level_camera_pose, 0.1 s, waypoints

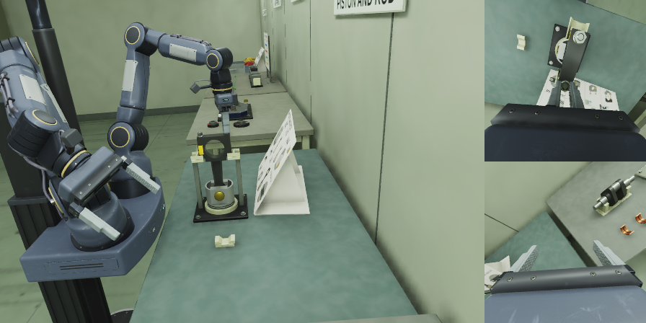R -225 307 568, 74 66 -17, -45 29 -85, 110. L -80 328 1122, 0 100 0, -19 0 98, 15. Base. Camera 631, -3 37 93, 100 8 0
R444577392574566483455529415110 L480582530500600500481500598015 B500500500

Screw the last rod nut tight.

L480582530500600500499500600000
